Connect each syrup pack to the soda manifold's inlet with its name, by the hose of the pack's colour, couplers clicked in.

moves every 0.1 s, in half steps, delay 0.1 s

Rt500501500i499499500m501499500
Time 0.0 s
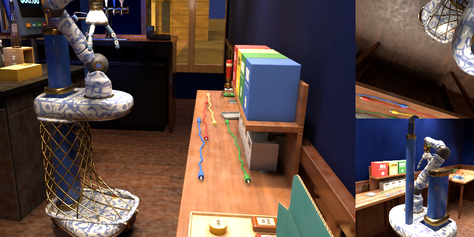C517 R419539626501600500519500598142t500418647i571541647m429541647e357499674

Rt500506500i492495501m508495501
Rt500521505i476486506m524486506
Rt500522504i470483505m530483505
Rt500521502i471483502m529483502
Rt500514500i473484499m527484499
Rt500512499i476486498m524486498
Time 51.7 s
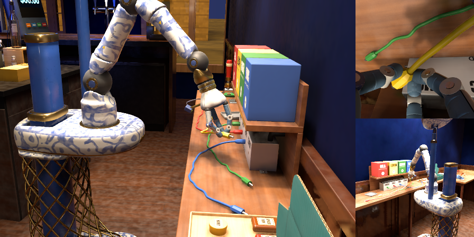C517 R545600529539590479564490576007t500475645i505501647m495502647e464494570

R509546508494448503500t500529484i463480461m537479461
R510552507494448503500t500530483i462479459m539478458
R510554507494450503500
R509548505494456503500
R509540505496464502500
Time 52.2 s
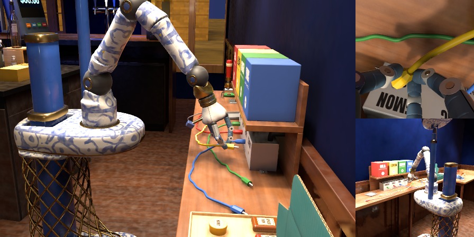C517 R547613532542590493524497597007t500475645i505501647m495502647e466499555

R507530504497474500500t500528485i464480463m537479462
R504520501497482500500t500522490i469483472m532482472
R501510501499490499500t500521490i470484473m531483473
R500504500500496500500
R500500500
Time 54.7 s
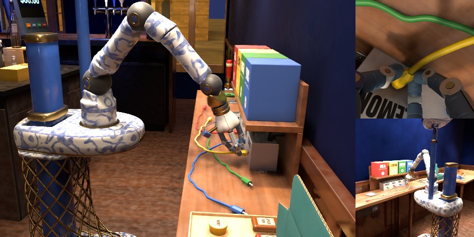C517 R558618532541591501498500600007t500476645i505502647m495503647e473507548

R521500498
R523500499
hold
hold
R511502500t500529484
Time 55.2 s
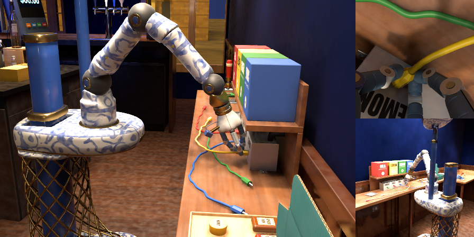C517 R560617532541591501499500600007t500476645i506502647m496503647e475508548

R504502501
R499502501
R496502502
R496502502
hold
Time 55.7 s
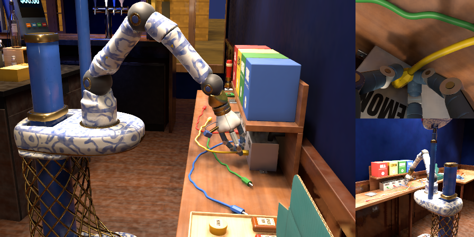C517 R559617532542591500498500600007t500476645i505502647m495503647e474507548

hold
hold
R500500500500500500500
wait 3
R497500500t500519491i474485478m527485478
R496500502t500503499i495497497m505497497
Rt500499500i501500500m499500500
R496502502t500499500i502501500m498501500
Rt500499499i503501499m498501499
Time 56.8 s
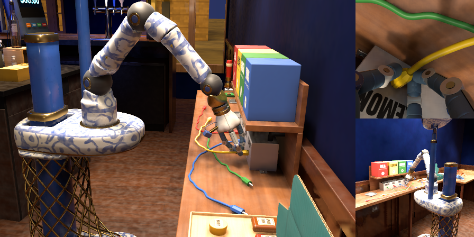C517 R559617532542591500498501600011t500473645i506502648m493503648e473507548

Rt500499499
Rt500492501i508505500m492505499
Rt500486501i515509500m486509499
Rt500489501i516510500m484509499
Rt500496501m489506500
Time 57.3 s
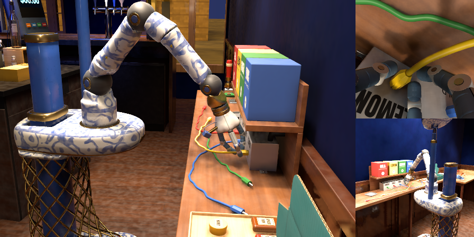C517 R558618532542591501498500600028t500465646i514507647m486508647e473507548

Rt500502501i505504500m495503500
Rt500504500i502502500
R497496503t500505500
R486490503501498501500t500505500m498501500
R470480505501496501500t500504500m499501500
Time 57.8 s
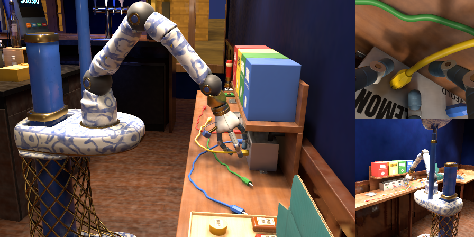C517 R558618532542591501498500600046t500463646i524514647m476514646e473507548

R455466507500494500500t500504500
R451458525500488500500t500504500
R458462565503476500500t500504500
R470476601504466501500
R482488621504460501500
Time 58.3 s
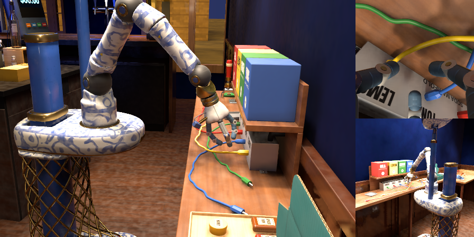C517 R548610539542591505488500599042t500470646i525514647m475514646e462499549

R487494629504458501500
R492496630504458501500
R492496630504458501500
R492496630506458503500
R492496630504460504500e523502525
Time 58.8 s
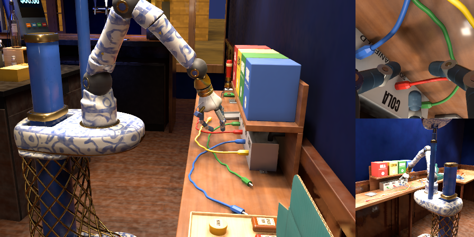C517 R544607572536591521453498588041t500472646i525514647m475515646e461496554

R492496630503460503500e528504529
R490496632504460501500e530508526
R492496630504458501500
R492496630504458501500
R492496630503460503500
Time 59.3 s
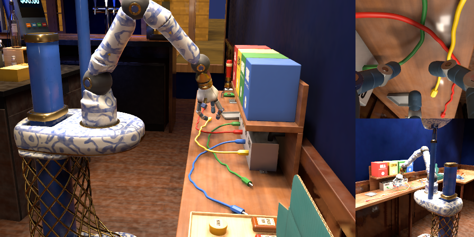C517 R541607603525591534428495569041t500472646i525514647m475515646e468498561

R492500630503460503500
R493510629503460503500
R496526615503466503500
R499546585501476501500
R501556554501486499500
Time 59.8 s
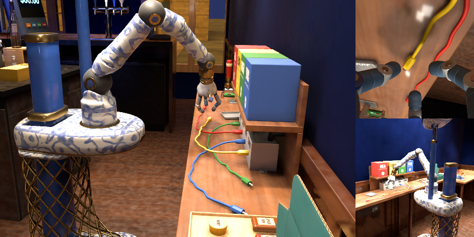C517 R538609640507591542407491536041t500472646i525514647m475515646e482506571

R502550530501492499500
R500534517
R500518506
R500506500500500500500
hold
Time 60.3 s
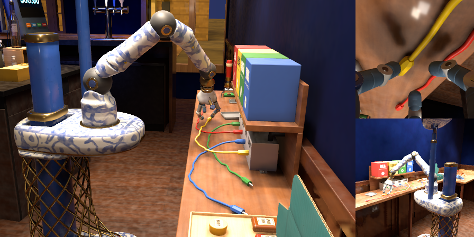C517 R538619649504590543405491529041t500472646i525514647m475515646e490514575

hold
R500498500
hold
R500498500
hold
R500498500
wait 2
Rt500493500i495497500m505497500
Rt500489500i491495502m509495502
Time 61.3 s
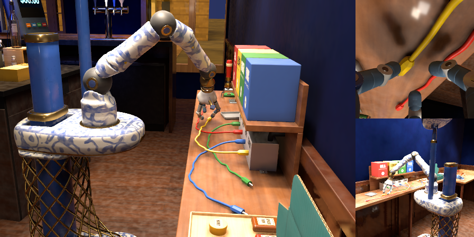C517 R539619648504590543405491528041t500471646i525514647m475514646e490513575

hold
Ri491495501m509495501
Ri488494498m512493498
hold
hold
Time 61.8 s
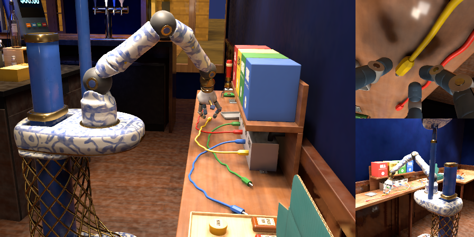C517 R539619648504590543405491528027t500461646i511506648m489507648e490513575

Ri498498499
hold
hold
R497508506497504500500t500504500i496498500m504498500
R496518510494508500500
R497524511t500504501
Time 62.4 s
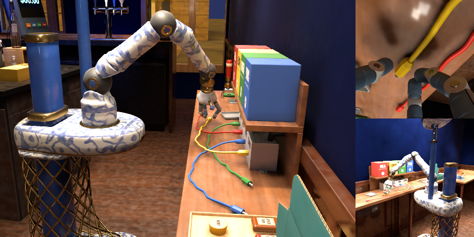C517 R538620649504591542405491529020t500462646i507504647m493504647e490513576

R499524507t500504500
R500518503t500505500
R500512500t500506500
R500506500t500505500
Rt500505500
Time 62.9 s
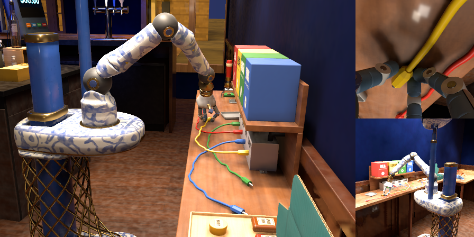C517 R538625650505591540406491532013t500470647i506503648m494503648e492515579

Rt500506498i490495494m510495494
Rt500518492i475486481m525486481
Rt500529485i464480465m536480465
Rt500525488i468483470m533482470
Rt500522490i470485474m530484474
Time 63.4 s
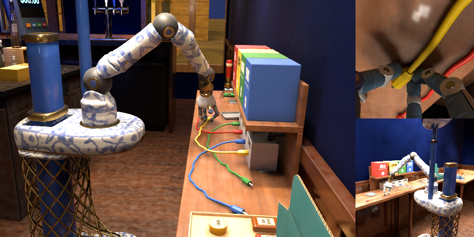C517 R538625650505591540406492532009t500474646i505501647m495502647e492515580

hold
R500496500
R500476500500504500500
R500454497500508500500
R498432484499516499500e455450501
R499422466499526499500e438438499
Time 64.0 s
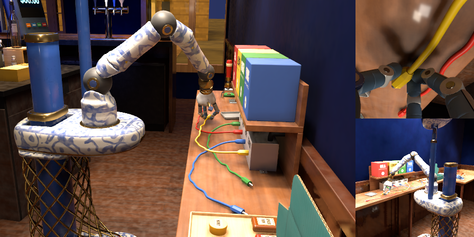C517 R538620650507591540407491535008t500474646i505501647m495502647e489512579

R500416445499536499500t500523489i469484472m532483472
R501418429499542499500t500526486i466482467m534482466
R502422422497546497500t500529484i464481462m537480462
R502424422497548497500t500530483i462480460m538479459
R502424422497548497500
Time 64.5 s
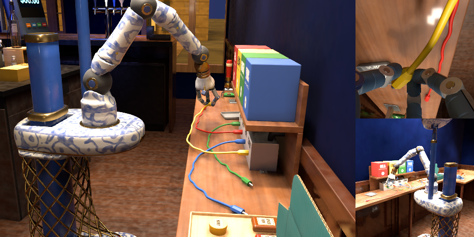C517 R539600636521592535422494563008t500474645i505501647m495502647e470496578

R501424421496548499500
R502424419497548500500
R504424421497548500500m538479460
R504426421496546499500
R504426421496546499500
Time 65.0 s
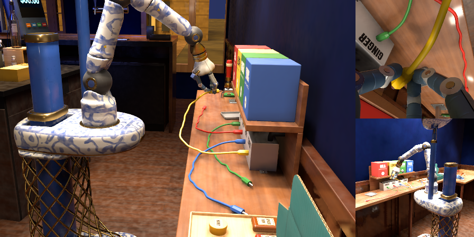C517 R540580615534592521456496589008t500474645i505501647m495502647e449487580

R507430421496548499500
R511440425494548500500
R521472443494538500500
R529504464497526500500
R531524482497516500500
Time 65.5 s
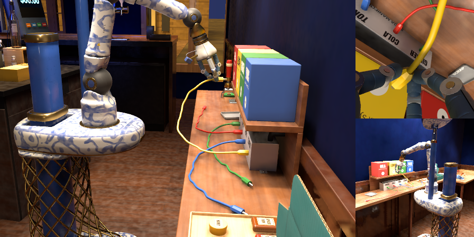C517 R542565597540592504491499600008t500474645i505501647m495502647e441485581

R524526492497508500500
R513516498499504499500t500528486i464481464m536480464
Rt500522490i470484473m531483473
Rt500521490i471484474m530484474
hold
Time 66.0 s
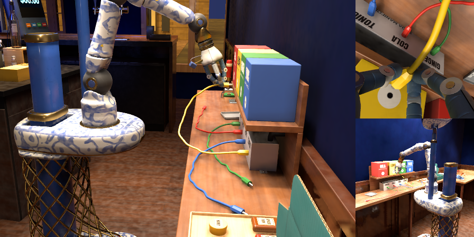C517 R547570593540592499502500600008t500474645i505501647m495502647e446486580

hold
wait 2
R504496501500500503500
R511492503502498504500
R516492504502498504500
R517494502
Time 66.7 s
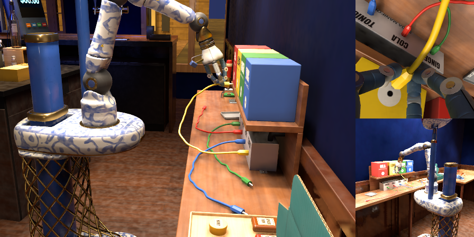C517 R548569594539592499501500600008t500474645i505501647m495502647e448487579

R513496501500500503500
R511498500
R510500498
R508500500
R508500500
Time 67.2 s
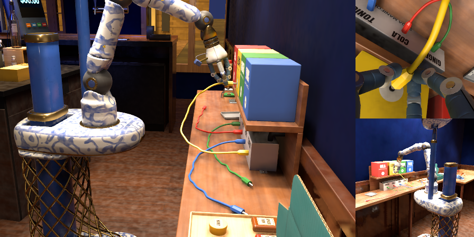C517 R552568594537593500501500600008t500474645i505501647m495502647e452488579

R507498498
R507498498
R510500498
R513500498t500523490i469484472m531483472
R516500498t500526487i466482467m534481467
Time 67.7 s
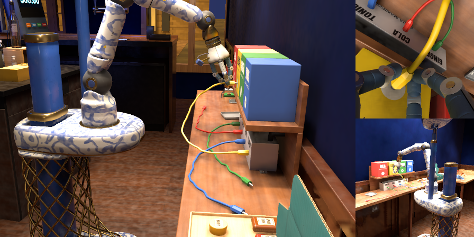C517 R553568594537593500501500600008t500474645i505501647m495502647e453488578

R518500498t500529485i463480462m536480462
R520502500t500530484i462480460m537479460
R518500498
R524502498
R527502498t500530483
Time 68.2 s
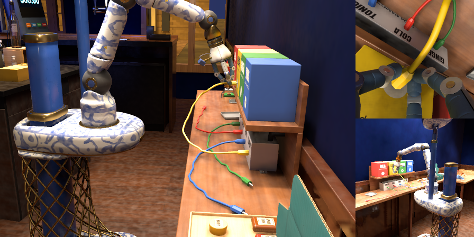C517 R555568594537593500501500600008t500474645i506501647m496502646e456489578

R527502498
hold
R518502498
hold
hold
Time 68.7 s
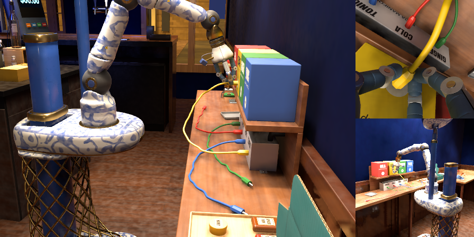C517 R557568594536593500502500600008t500475645i506502647m497502646e458490578

Rt500529484
R514502497
R507502498i461479459
R501502499
R497502497
R496502499
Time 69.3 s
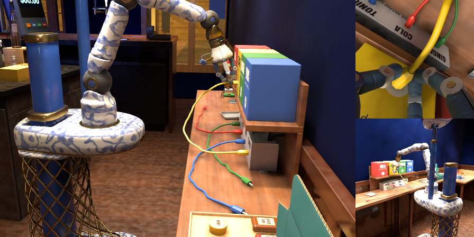C517 R557568594537593500501500600008t500475645i506502647m496502646e457490578

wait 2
Rt500523489i469483472m530483472
Rt500508497i488493493m512493493
Rt500499500i501500500m499500500
Rt500499500i501500500
Rt500499500i501500499m499500499
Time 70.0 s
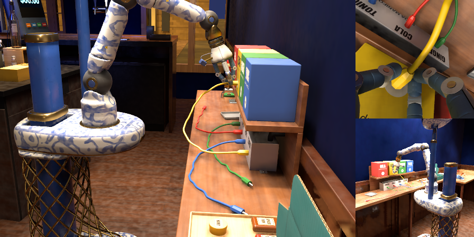C517 R556568594537593500501500600012t500473645i507503648m494503648e456489578

Rt500498500i501501499m499500499
Rt500494500i505503499m495503499
Rt500487501i513508500m485508499
Rt500490501i516510500m478512498
Rt500496501m485508500
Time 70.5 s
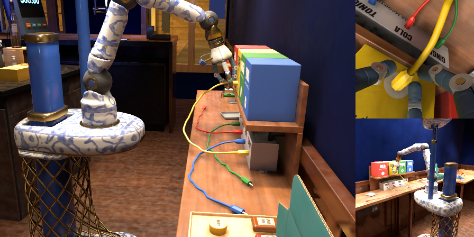C517 R556568594537593500501500600024t500466645i512506647m489507646e456489578

Rt500501501i507505500m491505501
R504498504t500503500m492503502
R502498504t500504500m491503503
R496490504500498500500t500504500m490504503
R485476505t500505500m489504503
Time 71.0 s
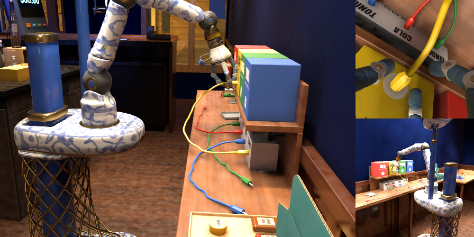C517 R555568594537593500501500600043t500464646i525514647m479513646e455489578

R475452506500494500500t500505500
R468442513500490500500t500505500m497501500
R469462553503476500500m503499499
R471498594503464500500m505498499
R477528619503458500500
